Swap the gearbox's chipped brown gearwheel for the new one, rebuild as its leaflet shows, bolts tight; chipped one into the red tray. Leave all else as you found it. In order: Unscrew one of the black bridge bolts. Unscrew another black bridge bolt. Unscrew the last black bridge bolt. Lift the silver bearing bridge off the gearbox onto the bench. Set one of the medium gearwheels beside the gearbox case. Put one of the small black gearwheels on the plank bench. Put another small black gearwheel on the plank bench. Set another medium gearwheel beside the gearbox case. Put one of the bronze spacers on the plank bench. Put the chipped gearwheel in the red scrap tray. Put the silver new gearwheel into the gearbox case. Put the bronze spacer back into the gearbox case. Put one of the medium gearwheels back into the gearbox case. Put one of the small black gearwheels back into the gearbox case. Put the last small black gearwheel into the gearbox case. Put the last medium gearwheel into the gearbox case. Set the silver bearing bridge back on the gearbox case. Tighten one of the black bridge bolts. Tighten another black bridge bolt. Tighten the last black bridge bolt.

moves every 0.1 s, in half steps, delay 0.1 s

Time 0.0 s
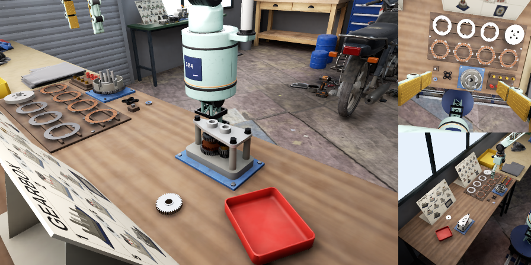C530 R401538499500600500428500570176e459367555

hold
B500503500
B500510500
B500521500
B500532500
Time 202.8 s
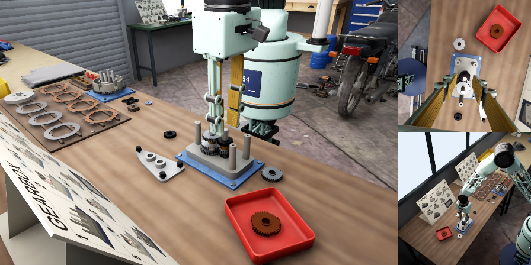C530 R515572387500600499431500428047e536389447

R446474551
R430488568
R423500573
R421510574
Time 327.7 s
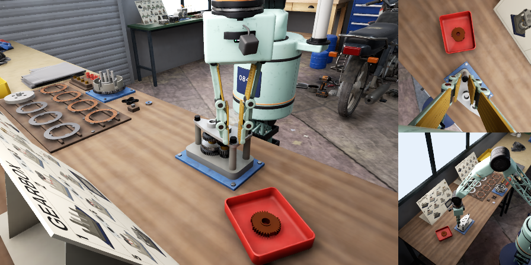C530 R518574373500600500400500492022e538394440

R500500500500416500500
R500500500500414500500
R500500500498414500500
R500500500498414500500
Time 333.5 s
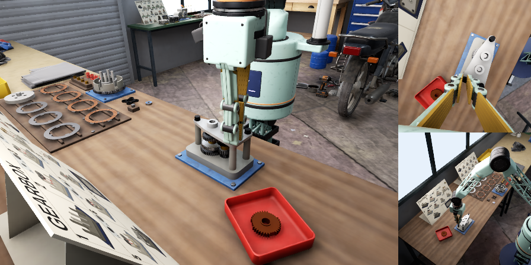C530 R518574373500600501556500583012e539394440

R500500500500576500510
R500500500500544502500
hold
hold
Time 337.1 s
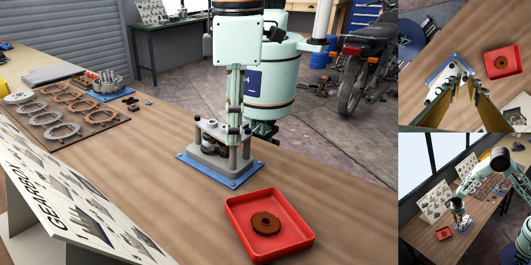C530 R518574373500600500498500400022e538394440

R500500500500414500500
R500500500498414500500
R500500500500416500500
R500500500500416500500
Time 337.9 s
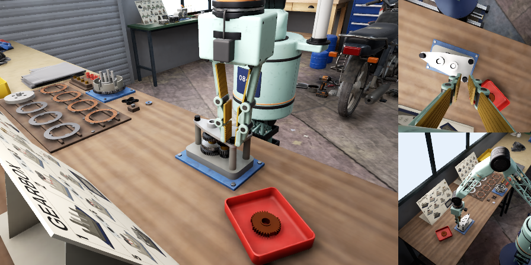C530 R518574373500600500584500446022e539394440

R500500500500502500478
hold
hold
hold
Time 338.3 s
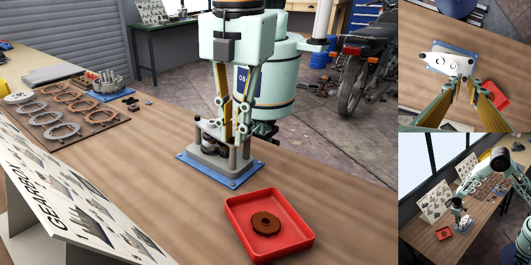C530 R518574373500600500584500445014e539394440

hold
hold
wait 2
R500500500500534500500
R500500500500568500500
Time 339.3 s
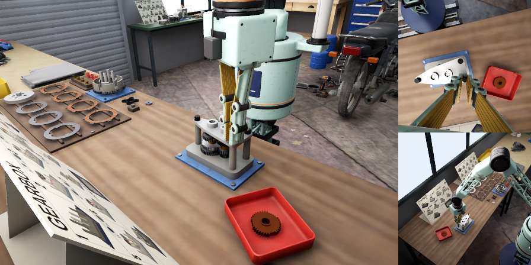C530 R518574373500600500536500407012e539394440

R500500500500586500500
R500500500500584500500
R500500500500584500500
R498500500500586500500
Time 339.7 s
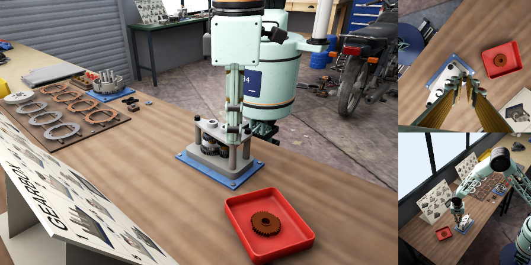C530 R518574373500600500476500403012e539394440

R498500502500586500500
R498500502500586500500
R500500502500586500500
R500500500500586500500
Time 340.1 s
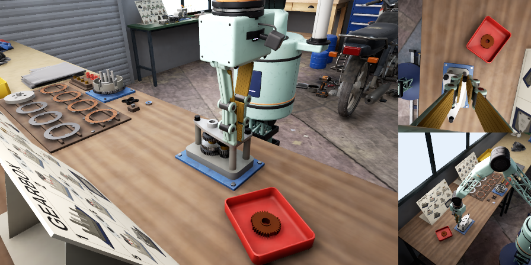C530 R518574373500600500424500436012e539394440

R500500502500584500500
R498500502500586500500
R498500502500586500500
R500500502502586500500
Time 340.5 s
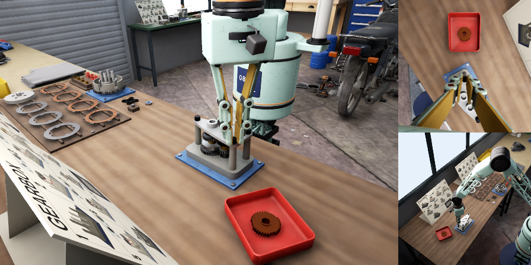C530 R518574373500600499400500492012e539394440

R500500502502584500500
R500500502500586500500
R498500502500586500500
R500500502500586498500
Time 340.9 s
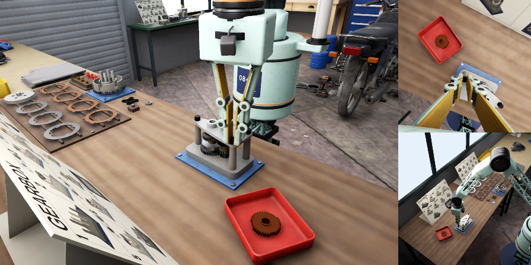C530 R518574373500600499414500551012e539394440

R500500500502584498500
R500500502500586500500
R500500502500586502500
R500500502500584500500
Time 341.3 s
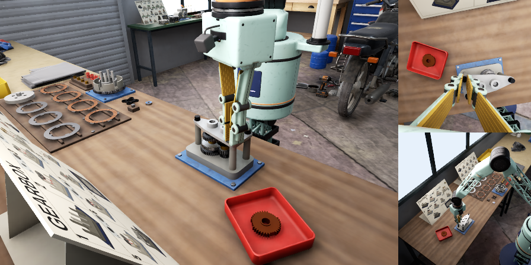C530 R518574373500600500460500592012e538394440

R500500500502584498500
R500500500500586498500
R500500502500586500500
R500500502500586500500
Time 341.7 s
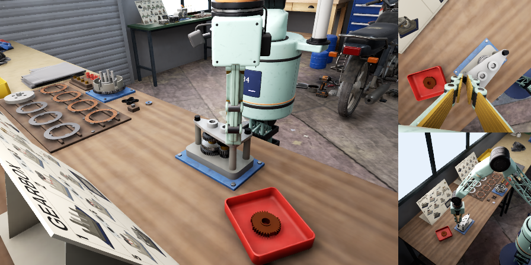C530 R518574373500600500520500598012e538394440

R500500500500586498500
R500500500500586500500
R500500500500586500500
R500500500500576500510
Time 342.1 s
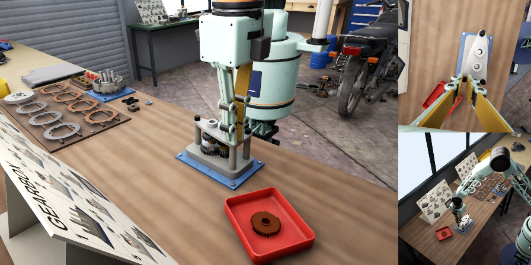C530 R518574373500600500573500568012e538394440

R500500500500544498500
hold
R500500500500502500500
R500500500
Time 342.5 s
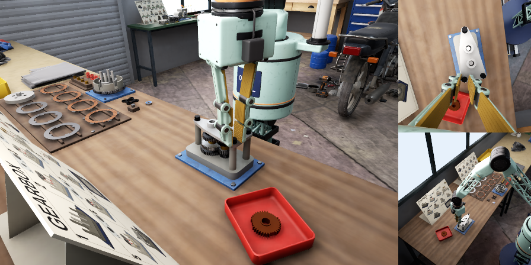C530 R518574373500600500589500545022e538394440

hold
R500500500500488500500
R500500500500458500500
R500500500500428500500
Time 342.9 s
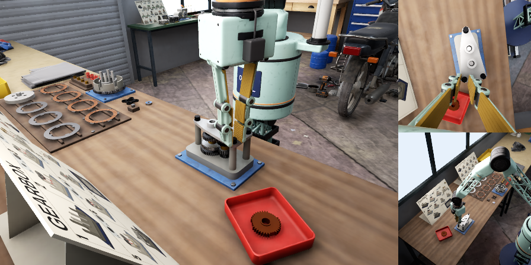C530 R518574373500600500586500550022e539394440

R500500500500416500500
R500500500500414500500
R500500500500414500500
R500500500500414500500
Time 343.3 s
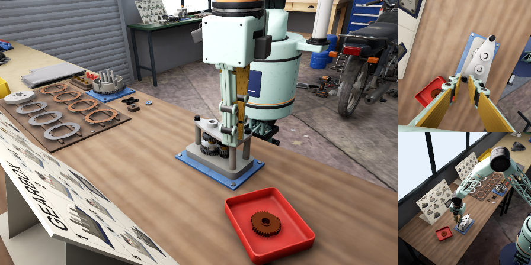C530 R518574373500600500543500590022e539394440

R500500500500414500500
R500500500500414500500
R500500500500414500500
R500500500500416500500
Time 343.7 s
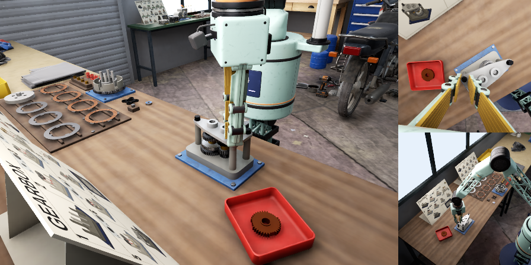C530 R518574373500600500482500598022e538394440

R500500500500416500500
R500500500500414500500
R500500500500414500500
R500500500500414500500
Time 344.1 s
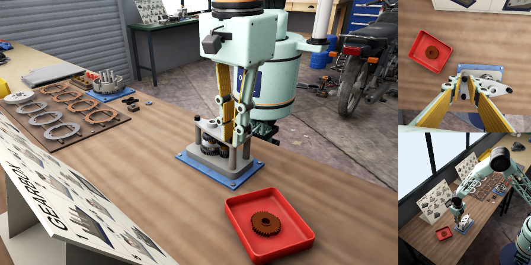C530 R518574373500600500428500570022e538394440

R500500500500414500500
R500500500500414500500
R500500500500416500500
R500500500500416500500
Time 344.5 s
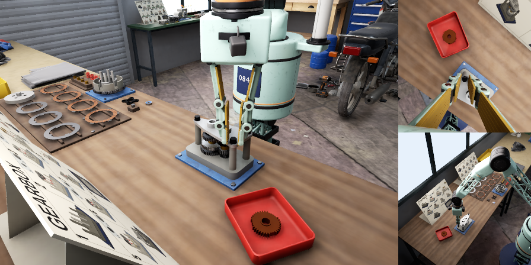C530 R518574373500600500401500515022e538394440

R500500500500414500500
R500500500500414500500
R500500500498414500500
R500500500498414500500
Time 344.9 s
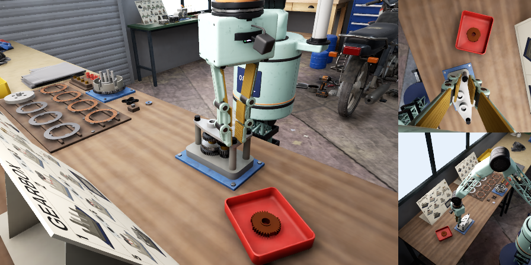C530 R518574373500600500411500455022e538394440

R500500500500416500500
R500500500500416500500
R500502500500414500500
R500500502500414500500
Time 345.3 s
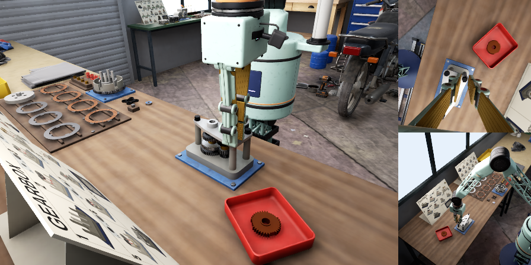C530 R518574373500600500453500412022e538394440

R500500500500414500500
R500500500500414500500
R500500500500414500500
R500500500500416500500
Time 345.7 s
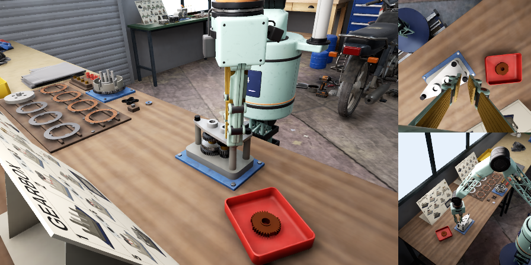C530 R518574373500600500513500401022e538394440

R500500500498416500500
R500500500498414500500
R500500500500414500500
R500500500500430500500
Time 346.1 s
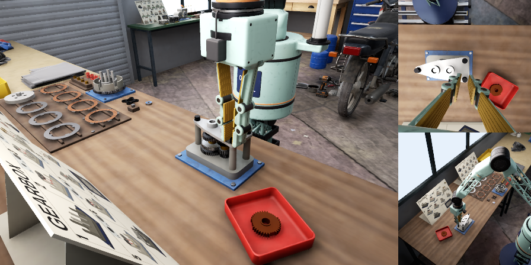C530 R518574373500600500568500427022e538394440

R500500500500462500500
hold
hold
R500500500500502500478
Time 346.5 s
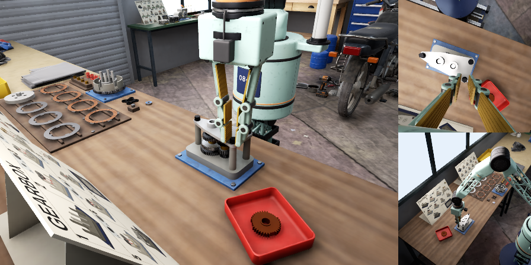C530 R518574373500600500584500446022e538394440

hold
hold
hold
hold
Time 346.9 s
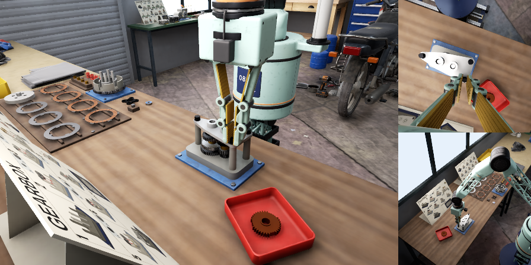C530 R518574373500600500584500446012e539394440

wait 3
R498500500500534500500
R498500500500568500500
R498500500500584500500
R500500500500584500500
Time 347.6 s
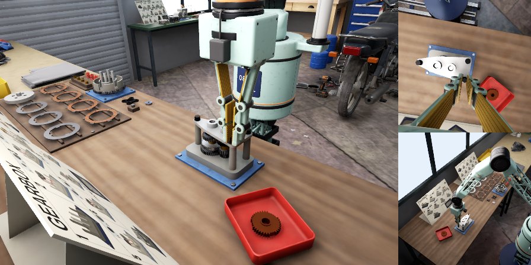C530 R518574373500600500569500428012e539394440

R498500500500584500500
R498500500500584500500
R498500500500584500500
R498500500500584500500
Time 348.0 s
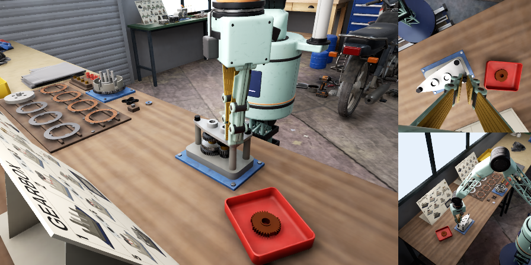C530 R518574373500600500516500401012e539394440

R498500500500584500500
R498500500500584500500
R498500500500584500500
R498500502500584500500
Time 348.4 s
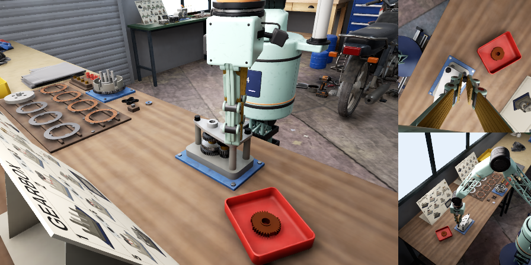C530 R518574373500600500457500410012e539394440

R498500502500584500500
R498500502500584500500
R498500502502586500500
R498500502502584500500
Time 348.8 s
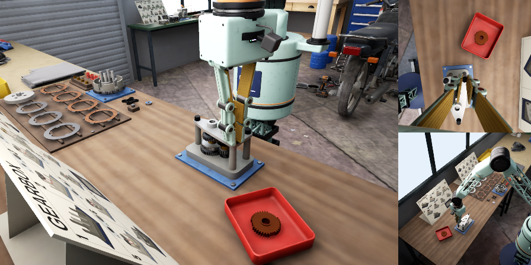C530 R518574373500600499414499450012e539394440

R498500502500584500500
R498500502500584500500
R498500502500584500500
R498500502502584500500
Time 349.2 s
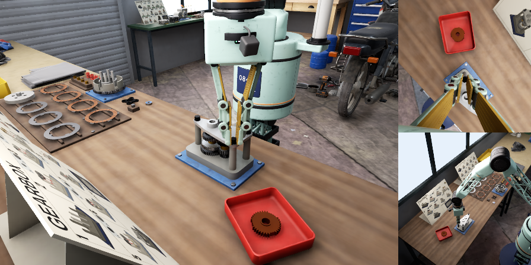C530 R518574373500600499400500508012e539394440

R500500502500584500500
R500500502500584500500
R500500502500584500500
R500500502500584498500
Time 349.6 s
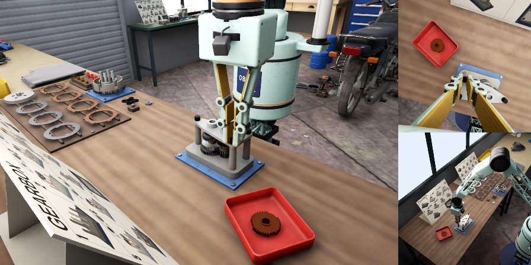C530 R518574373500600500423500563012e539394440

R500500502500584498500
R500500502500584500500
R500500502502584500500
R500500502502584500500
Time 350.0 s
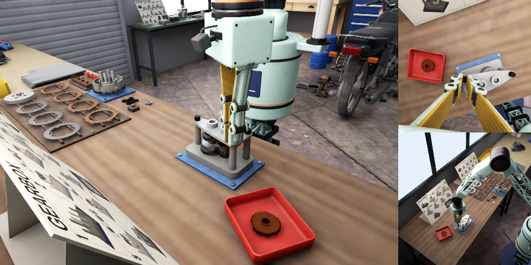C530 R518574373500600499473501596012e539394440

R500500502500584498500
R500500502500578500500
R500500500500550500500
hold
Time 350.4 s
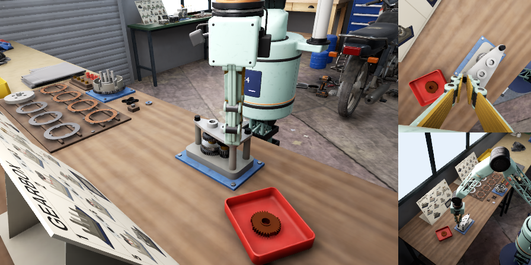C530 R518574373500600500531500595012e539394440

hold
hold
R500500500500534500500
R500500500500568500500
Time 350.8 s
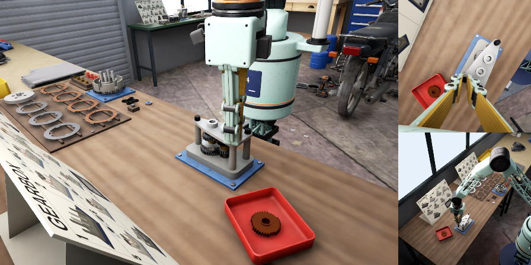C530 R518574373500600500539500592012e538394440

R500500500500586500500
R500500500500586500500
R500500500500570500500
R500500500500538500500
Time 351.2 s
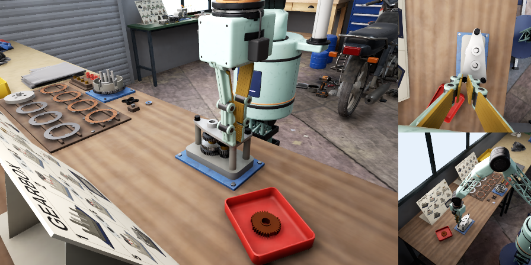C530 R518574373500600500580500560013e538394440

hold
hold
R500500500500500500511
hold
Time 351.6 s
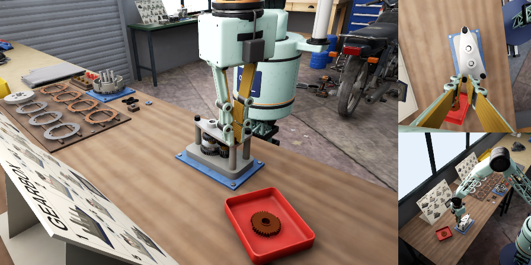C530 R518574373500600500589500546013e538394440

hold
hold
R500498500
R500484500
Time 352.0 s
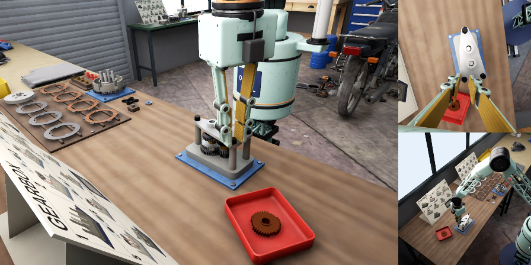C530 R518574373500600500589500546025e538394440

R500466500500500500540
R500440500500500500540
R500422500500500500540
R500412500500500500540
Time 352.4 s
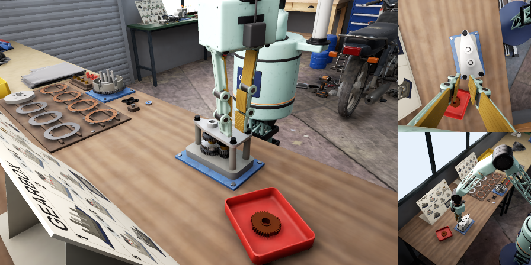C530 R518565373500600500589500546031e540391444

R500412500500500500532
R500428500
R500446500
R500472498
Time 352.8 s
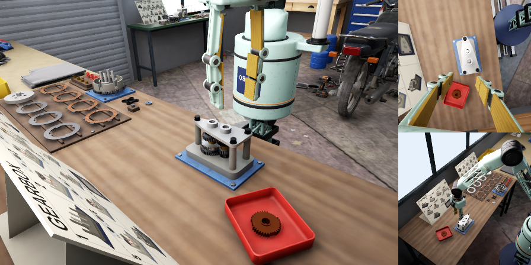C530 R518549373500600499589501546070e543382454

hold
hold
hold
hold
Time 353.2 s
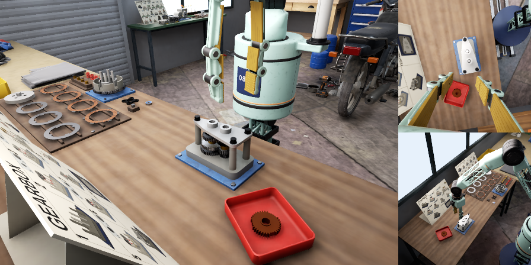C530 R518547373500600500589500546070e543381456

hold
hold
hold
hold
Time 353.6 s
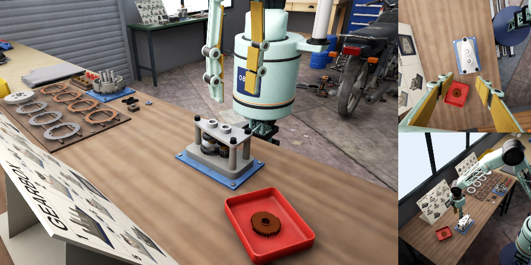C530 R518547373500600500589500546070e543381456

hold
hold
